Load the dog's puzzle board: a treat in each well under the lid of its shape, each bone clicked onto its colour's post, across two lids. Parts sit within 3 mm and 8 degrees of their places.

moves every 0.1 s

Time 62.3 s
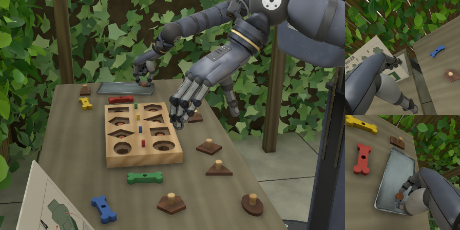C524 R476638643500600500403500526006t515532624i516562625m506543571r490540563l479540557e566574682 L517580434500600500595500532096t515512623i521394624m504394625r487393622l472396602e617548422

R499472476500489500500m500500497r500500497l501500498e488482504
R498476463500486500500m500500497l500500498e480481502
R497483452500485500500m500500497r500500497l500500498e470483497
R497489448500485500500e468491493
R498493448500485500500i501488496m500500497r500501497l500501498e475511487
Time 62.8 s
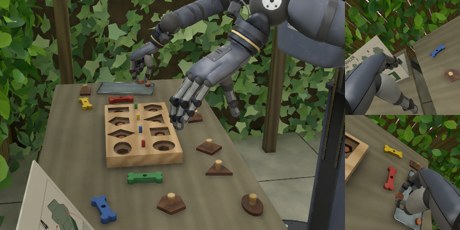C524 R474628621500600501400500500005t516533624i517562626m506544567r490540559l479540554e553566681 L517580434500600500595500532096t515512623i521394624m504394625r487393622l472396602e617548422

R498497448499484500500e481529480
R498499447499484500500m500500497r500501498l500501498
R498499446499484500500
R497499445500484500500
R497500446500485500500m500501499r500501499l500501499
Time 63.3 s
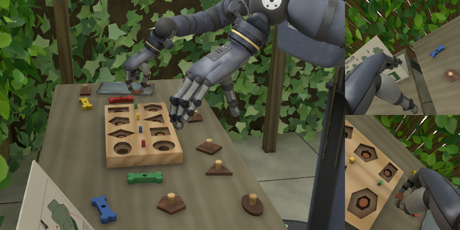C524 R473627591500600501405500470005t515533624i516562625m506544564r490541557l478541552e542584667 L517580434500600500595500532096t515512623i521394624m504394625r487393622l472396602e617548422

R498500447499485500500
R498499447499485500500
R498499447499485500500m500501499r499501499
R498500447499485500500
R498500447500485501500
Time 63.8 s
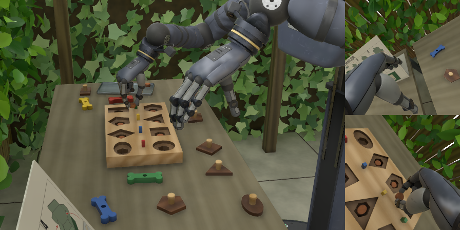C524 R471627562501600500417501444006t515533624i516562625m506545562r490542556l478542551e531595647 L517580434500600500595500532096t515512623i521394624m504394625r487393622l472396602e617548422

R498499447500484501500
R498499447499484500500
R498500448499485500500
R498501448499485500500
R498503447499485500500
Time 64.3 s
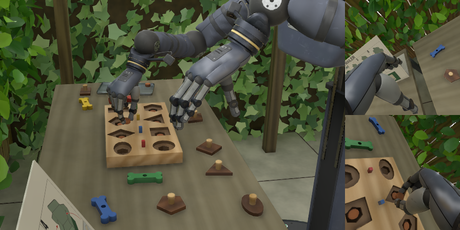C524 R469627533501600500437500423006t515533624i516562625m506545562r489543556l478542551e521597624 L517580434500600500595500532096t515512623i521394624m504394625r487393622l472396602e617548422

R497504448500485501500
R498506453500486501500
R499509460499488500500
R499515474499492500500
R499518486499496500500
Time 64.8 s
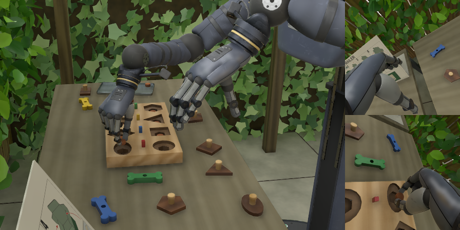C524 R468633512500600500455501411006t515533624i516562625m506545562r489543556l478542551e517594604 L517580434500600500595500532096t515512623i521394624m504394625r487393622l472396602e617548422

R500516495
R501511499
R500506500500500501500
hold
hold
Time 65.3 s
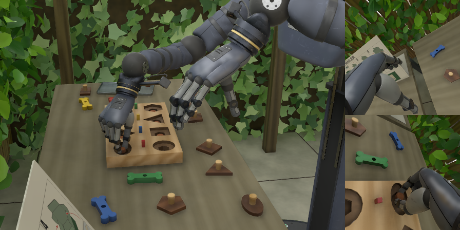C524 R468637511500600500455500410006t515533624i516562625m506545562r489543556l478542551e518596602 L517580434500600500595500532096t515512623i521394624m504394625r487393622l472396602e617548422

hold
R501500502t501506498i501494498
Rt499500500i500499500
Rt500498500i500501500
Rt500497500i500503500
Rt500497500i500504500
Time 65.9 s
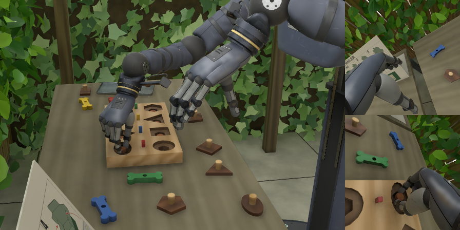C524 R468637512500600500455500411010t515530625i516564626m506545562r489543556l478542551e518596602 L517580434500600500595500532096t515512623i521394624m504394625r487393622l472396602e617548422

Rt500497500
Rt500497500m500499505r500498503l500500502
Rl500500503
R500499500499500500500m500499505r501498503l501498504
R499497498493500503500i499500500r500500506l500499503
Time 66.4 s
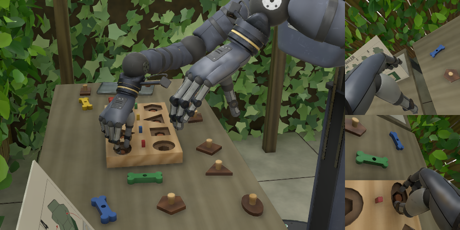C524 R468637512500600499455499411014t515527625i516567626m506544567r490540559l478542554e518596603 L517580434500600500595500532096t515512623i521394624m504394625r487393622l472396602e617548422

R498495497487500506500t500497500i499503500m500500502r500500505l501497504
R497495497485500507500i499504500m500500502r500500504
R497497496484500508500t500497500i499505500m500500502r500500502l501499503
R497500496484500508500i500502500m500500502r500500502
R497502496485500507500m500500502r500500502l500500502
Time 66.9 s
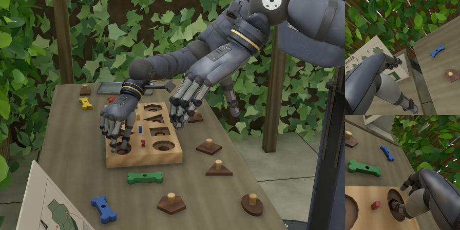C524 R466635509487595473458470415019t515523625i515571626m506544570r490540565l479539558e524602610 L517580434500600500595500532096t515512623i521394624m504394625r487393622l472396602e617548422

R499503498490500505500i500499500m500500502
R500504500m500500502
R501504500m500500502
R502503500m500500502
R503503500
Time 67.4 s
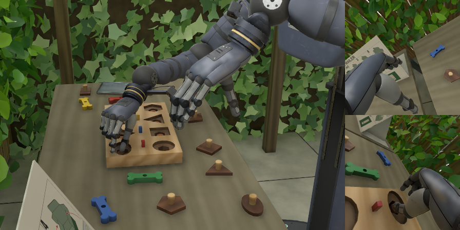C524 R466636508482592465459460418017t515525624i515570626m506544573r490540566l478539560e526604612 L517580434500600500595500532096t515512623i521394624m504394625r487393622l472396602e617548422

R503503499501500499500m500500501
R501501499505500497500t500497500
R500498500509500496500
R501493505512500494500t500496501
R504491511514500493500t500499500
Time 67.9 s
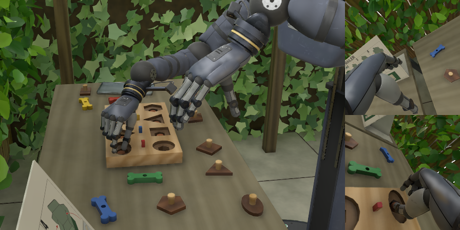C524 R467636508486595473458470415019t515523624i515570626m507544574r490540566l478539560e524602610 L517580434500600500595500532096t515512623i521394624m504394625r487393622l472396602e617548422

R503493510510500495500t500501500
hold
hold
hold
R498499497495500503500
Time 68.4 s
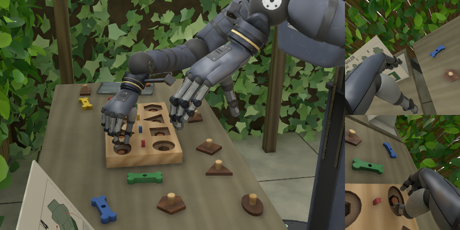C524 R468634512492598484456482412019t515523624i515570626m507544574r490540566l478539560e521600609 L517580434500600500595500532096t515512623i521394624m504394625r487393622l472396602e617548422

R496500494489500506500
R495505493487500506500
R495508493487500506500
R497508496492500504500
R499507499
